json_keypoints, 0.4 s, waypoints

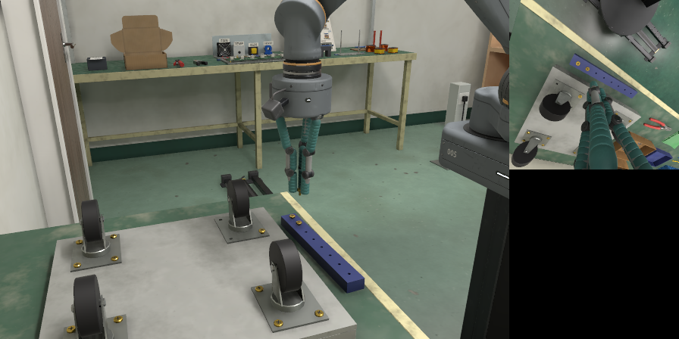R 465 -46 896, 0 0 -100, -98 19 0, 11. Base. Camera 754 651 1215, -26 -90 -36, -96 29 -2
{"arm": {"points": [465.0, -45.5, 1015.7, 480.1, -48.5, 895.7, 450.1, -42.8, 895.7]}, "base": [0.0, 0.0, 0.000]}

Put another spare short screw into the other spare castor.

{"arm": {"points": [549.2, -89.2, 1071.1, 553.6, -89.4, 950.8, 534.1, -85.0, 951.7]}, "base": [0.0, -0.1, 0.000]}
